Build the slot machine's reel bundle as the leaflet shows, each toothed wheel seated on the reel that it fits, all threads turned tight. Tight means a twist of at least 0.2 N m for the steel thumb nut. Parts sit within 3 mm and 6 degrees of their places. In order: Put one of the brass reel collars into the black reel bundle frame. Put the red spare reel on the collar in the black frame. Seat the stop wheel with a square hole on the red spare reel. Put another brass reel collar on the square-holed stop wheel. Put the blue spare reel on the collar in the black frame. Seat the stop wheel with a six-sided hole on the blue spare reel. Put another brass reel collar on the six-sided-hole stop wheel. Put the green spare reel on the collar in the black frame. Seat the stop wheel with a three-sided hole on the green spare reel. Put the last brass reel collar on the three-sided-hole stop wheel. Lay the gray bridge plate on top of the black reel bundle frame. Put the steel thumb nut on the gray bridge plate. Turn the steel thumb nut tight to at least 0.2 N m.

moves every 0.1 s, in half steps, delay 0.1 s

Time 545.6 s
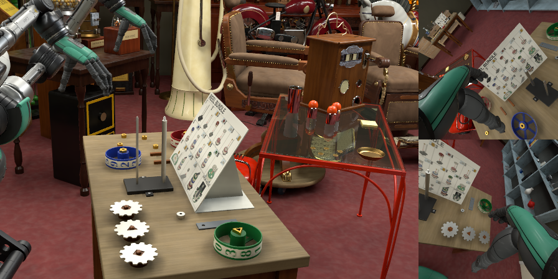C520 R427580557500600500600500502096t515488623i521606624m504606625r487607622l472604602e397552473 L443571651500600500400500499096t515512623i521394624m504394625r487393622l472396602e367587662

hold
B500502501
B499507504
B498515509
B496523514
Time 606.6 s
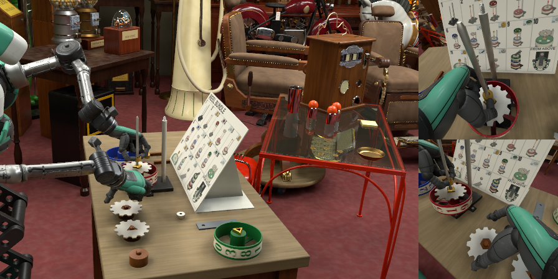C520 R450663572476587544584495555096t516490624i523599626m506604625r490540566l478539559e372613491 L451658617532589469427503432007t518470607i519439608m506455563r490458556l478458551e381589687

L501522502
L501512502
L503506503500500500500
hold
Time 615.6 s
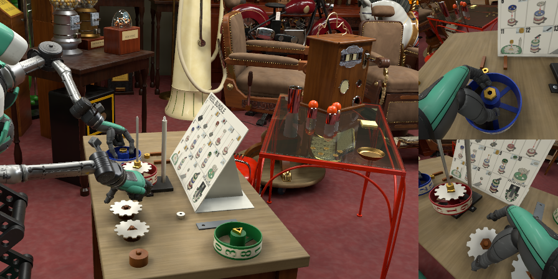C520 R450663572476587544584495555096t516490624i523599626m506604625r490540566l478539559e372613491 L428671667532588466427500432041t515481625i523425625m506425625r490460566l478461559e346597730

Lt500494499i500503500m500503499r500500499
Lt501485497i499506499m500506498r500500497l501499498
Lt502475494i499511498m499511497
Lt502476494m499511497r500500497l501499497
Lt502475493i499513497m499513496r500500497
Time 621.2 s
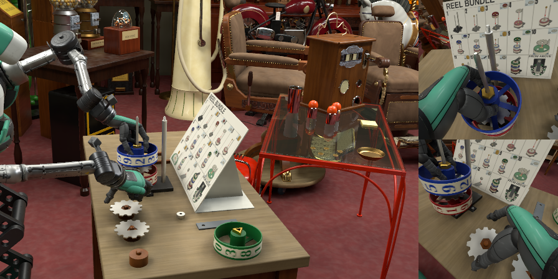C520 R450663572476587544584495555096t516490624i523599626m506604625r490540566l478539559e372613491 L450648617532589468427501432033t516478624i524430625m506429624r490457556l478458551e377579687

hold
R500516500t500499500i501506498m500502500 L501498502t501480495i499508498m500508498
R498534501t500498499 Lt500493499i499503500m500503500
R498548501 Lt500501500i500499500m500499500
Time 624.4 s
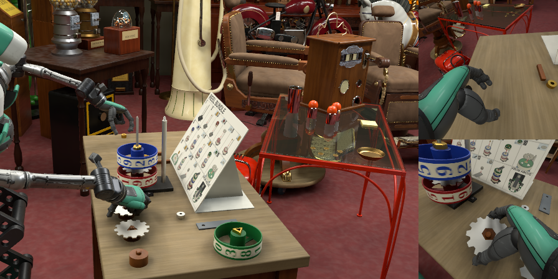C520 R450675572476587544584496555083t516497626i524599626m506591626r490543556l478542551e375613492 L419668720531589466426500432052t515487625i524420625m506420625r490460566l479461559e304609738

L485530571
L490522549
Rt499520502i499483502 L494514533499498498500
L498506516
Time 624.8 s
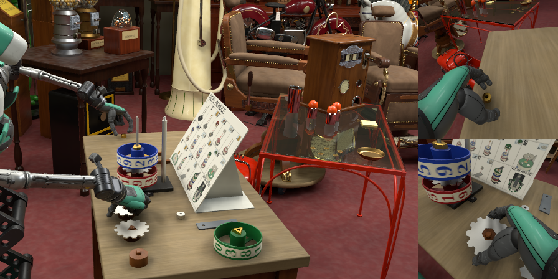C520 R450675572476587544584496555083t516497626i524599626m506591626r490543556l478542551e375613492 L417672731532588466427500432052t515487625i524420625m506420625r490460566l479461559e300611737

hold
hold
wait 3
L503500497
hold
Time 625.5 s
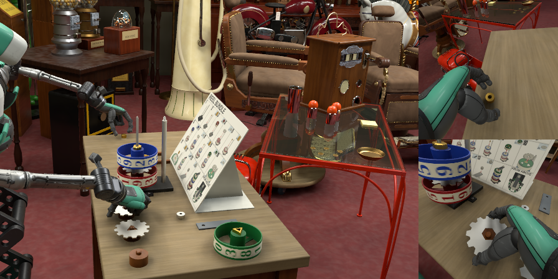C520 R450675572476587544584496555083t516497626i524599626m506591626r490543556l478542551e375613492 L417673732533588466427500432052t515487625i524420625m506420625r490460566l479461559e300611737

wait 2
Rt499519502 Li500498500
Lt500506501i498492502m499510497
Lt500515501i495483501m499529479
Lt500521499i494480499m500534460
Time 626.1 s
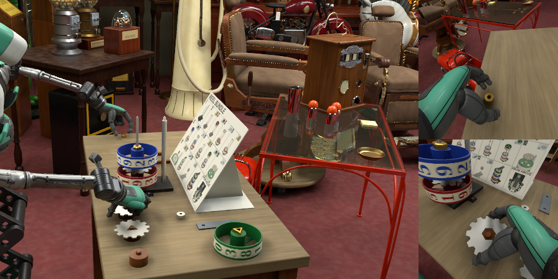C520 R450675572476587544584496555083t516497626i524599626m506591626r490543556l478542551e375613492 L417673732533588466427500432055t515490625i523414627m506426623r490460566l479461559e300611737

Lt500519498i494483497m501524456
Li496491497m501509474
hold
Lm500500496
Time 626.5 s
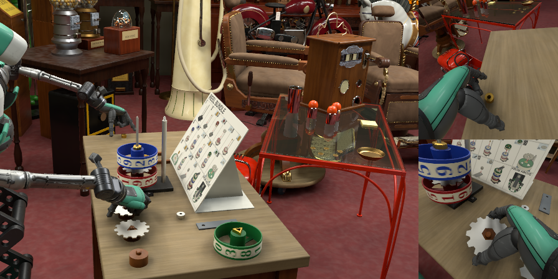C520 R450675572476587544584496555083t516497626i524599626m506591626r490543556l478542551e375613492 L417673732533588466427500432069t515511623i516397625m506457578r490460566l479461559e300611737

hold
Rt500519502i498482503m500497501
hold
hold
hold
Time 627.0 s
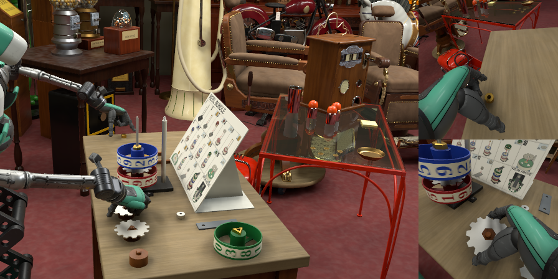C520 R450674572476587544584495555083t517497626i524599626m507591627r490543556l478542551e374613492 L417673732533588466427500432069t515512623i516399625m506457575r490460566l479461559e300611737

R498488501 Lt500493501i499502500
R498470501499502503500 Lt500488501i499507500
R497438508500508500500 Lt500485500i499510500
R490416513500516500500 Lt500488495i500507499
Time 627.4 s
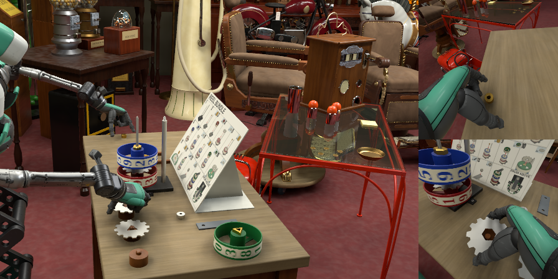C520 R450669573476586544585496553083t515497625i523599626m506592627r490543556l478542551e373613491 L418673731532588466427500432054t515501624i515407626m506457575r490460566l479461559e300611737

R485398521500524500500 Lt500488489i500508491
R481394527500530500500 Lt501488484i501511484
R480392530500532500500 Lt500492488i501511483
R480394532500534500500 Lt500495492i500503492
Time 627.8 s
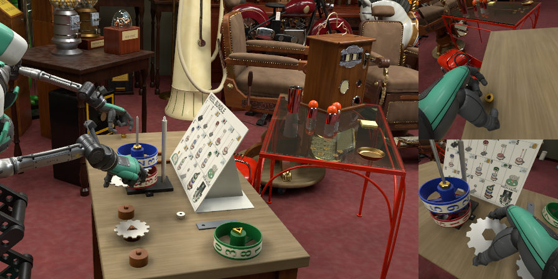C520 R446648578486587548593495536083t515497625i523599626m506592627r490543556l478542551e367614489 L417673732533588466427500432031t516485609i516421611m506457575r490460566l479461559e300611737

R482394535501534502500 Lt500499498i500501498
R482396542501534502500 Lt500497499i500503500m500500499r500500499
R486400551501534502500 Lt500499499i500502498r500501500
R491406559500536500500 Lt500496499i500502499r500500499
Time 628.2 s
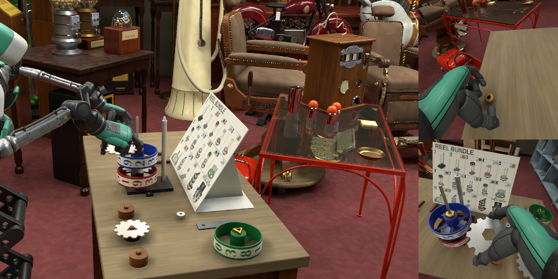C520 R443627586497586550599496512083t515497625i523599626m506592627r490543556l478542551e372610491 L417673731533588466427500432027t516483607i516424608m506457574r490460566l479461559e300611737

R499418574500536500500t502519502i498481502m499496500 Lt501492498i501508497m500500497r500500498l500500498
R506432586500534500500e592424558 Lt500501500i500500499m500500501r500500501l500500501
R515456597501530502500e595420576 Li500498500m500500501r500500501l500500501
R522476599500528500500e588428585
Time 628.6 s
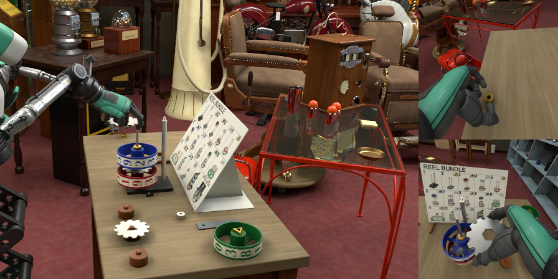C520 R445613602509587549599496489083t516497625i523598626m505591627r490543556l478542551e390595502 L417673731533588466427500432025t516481606i516425607m506457574r490460566l479461559e300611737

R523498590502520499500e569444582
R523506573502514499500e552462570
R518510551502508499500e533476551
R511510532500504500500e522488532
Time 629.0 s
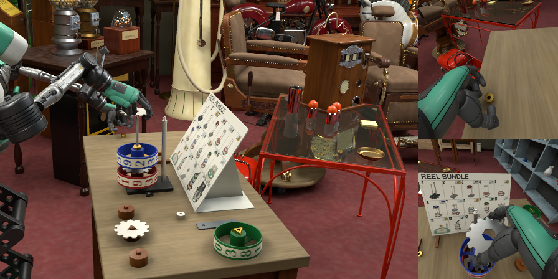C520 R449614618514587548597496477083t516497625i523598626m505591627r490543556l478542551e402587517 L417673732532588466427500432028t516483606i516424607m506457574r490460566l479461560e300611737

R504506516500502500500e510496515
hold
hold
hold
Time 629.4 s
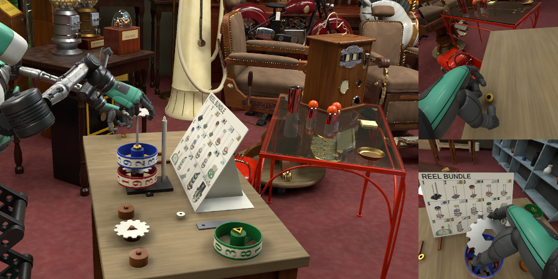C520 R450615620515586548597496477083t516497625i523598626m505591627r490543556l478542551e403586519 L417673732533588466427500432028t516483606i516424607m506457574r490460566l479461560e300611737

R499498498
hold
R499498498 L498500501
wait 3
R502510499503500497500
R502524499504500494500
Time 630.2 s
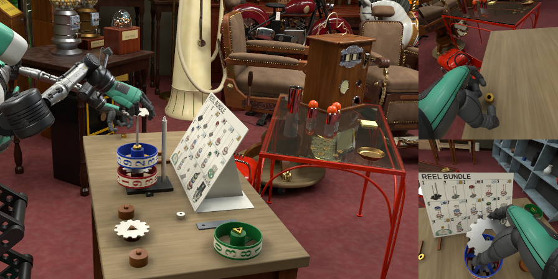C520 R450615620515586548597496477083t516497625i523598626m505591627r490543556l478542551e403587518 L417673732533588466427500432028t516483606i516424607m506457574r490460566l479461560e300611737

R502540499504502494500
R500550500
R500568500
R498580501
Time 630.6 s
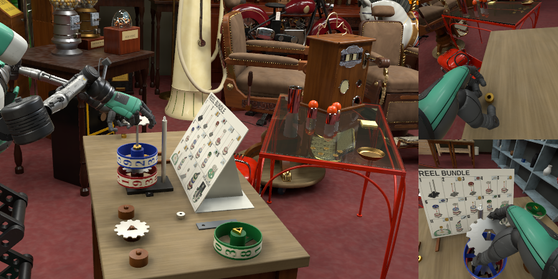C520 R450626620518585550597494476083t516497625i523598626m505591627r490543556l478542551e404591517 L417673732533588466427500432028t516483606i516424607m506457574r490460566l479461560e300611737

R499578498e506524498
R499566498e504516500
R500546500
R498532501
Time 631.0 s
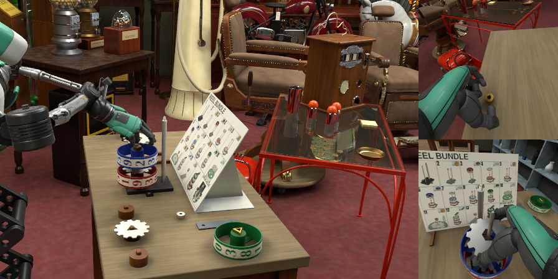C520 R450640620518585550597494476083t516497625i523598626m505591627r490543556l478542551e405595517 L417673732533588466427500432028t516483606i516424607m506457574r490460566l479461560e300611737

R498514501
R499506498
Rt500520502i500482502m501498500
hold
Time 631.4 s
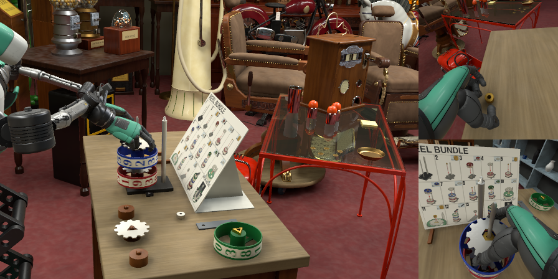C520 R450642620518585550597494476083t516497625i523598626m505591627r490543556l478542551e405596517 L417673732533588466427500432028t516483606i516424607m506457574r490460566l479461560e300611737

hold
R500504500
R500508500
R499512498
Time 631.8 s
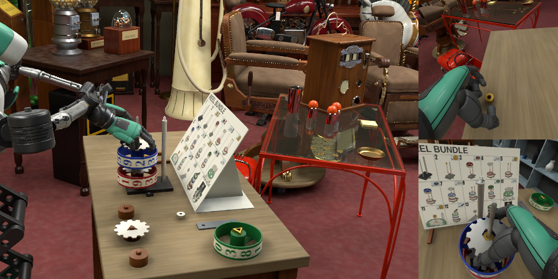C520 R450643620518585550597494476083t514497625i524598626m506591627r490543556l478542551e405597517 L417673732533588466427500432028t516483606i516424607m506457574r490460566l479461560e300611737

R497512499t503520502i498482502
R497514499
R500512500
R500508500
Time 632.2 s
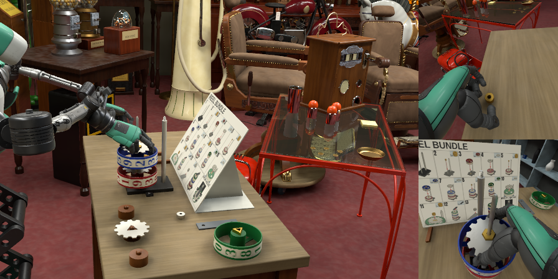C520 R450646620518585550597494476083t515497625i523598626m506591627r490543556l478542551e406598517 L417673732533588466427500432028t516483606i516424607m506457574r490460566l479461560e300611737

hold
hold
hold
Rt501515502i499487502 L503510501t500497500i500503500
Rt500505501i500496501m500499500 L505520502501502502500t501495500i501505500
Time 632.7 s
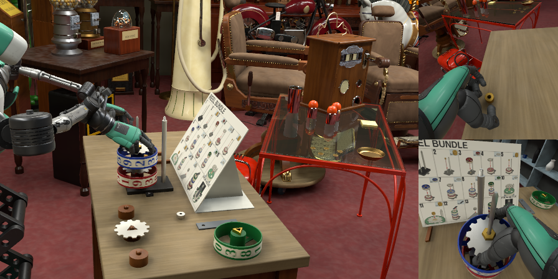C520 R450646620518585550597494476083t516497625i523598626m506591627r490543556l478542551e406598517 L417673732533588466427500432027t516482606i516424607m506457574r490460566l479461560e300611737

Rt500499500i500501500m500501500 L506528504
Rt500499500i500501500m500502500 L506530504t500501500i500501500
Rt500499500i500501500m500502500 L503526501t500498499i500502499m500500499r500500499l500500499
R502500499t500501500i500499500m500501500 L502518499t500498500i500504500m500500501r500499500l501500500
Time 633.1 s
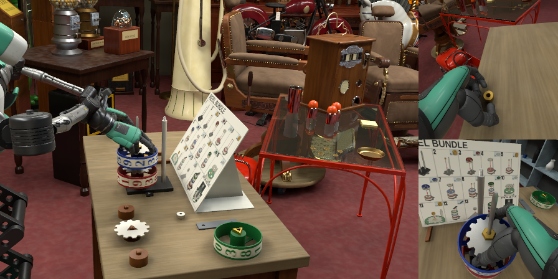C520 R450646620518585550597494476087t516495625i523601626m506593627r490543556l478542551e406598517 L418679732531588466426500432022t516480606i517428607m506457574r490460566l479461560e304611738

R501494497t500498500i500501500m500503500 L500510500t501492500i501509500m500500501r500500501
R500488494 Lt501489500i501511501r500500501
R499480492t499495498i500503499m500510499r500500503l500499503 Lt501490500i501511500
R500476489t499493498i500503499m500512499r500499504 Lt500493500i500505500
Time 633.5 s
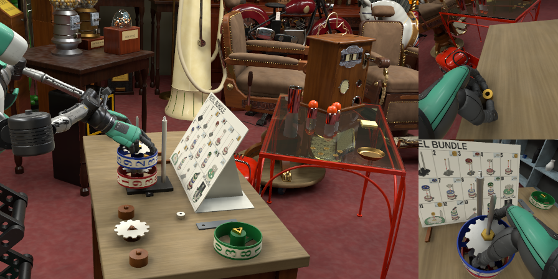C520 R450644619518585550597494476093t516492624i524602625m506598627r490542557l478541551e405598516 L418681732532588466426500432008t517470607i518438609m506457575r490460566l479461560e304611738

R497464482t499494498m500510498r500497504l501498506 Lt499504499i500502498m500500499r500500499
R493456471t499505501i501500500m500499499r500498508l501498507 Lt500502497i501505496m500500497r500500497l500500498
R489452444t500513501i500493500m500489499e452496450 Lt500498497i501507496l500500497
R492460421501502502500t500516501i500489500m500488500 Lm500500497r500500497
